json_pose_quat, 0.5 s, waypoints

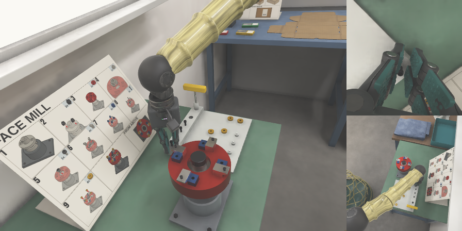R 860 0 55, 0 -1 -100, 94 33 0, 13. Base. Camera 658 434 522, 30 -73 -61, -95 -28 -14
{"arm": {"position": [0.860, 0.000, 0.055], "rotation": [0.004, 0.577, 0.817, -0.002], "gripper": 0.013}, "base": [0.000, 0.000, 0.000]}

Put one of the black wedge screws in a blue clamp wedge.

{"arm": {"position": [0.860, 0.000, 0.066], "gripper": 0.000}}
